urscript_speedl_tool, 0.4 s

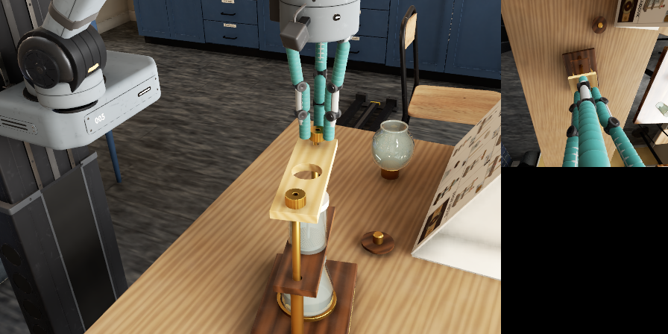R 75 348 670, -1 100 0, 95 1 30, 22. Camera 638, -3 52 85, 100 6 0

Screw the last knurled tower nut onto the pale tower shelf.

speedl(in_tool([0.003, -0.007, 0.000, 0.00, 0.00, 0.00]), a=5)
rq_move(228)
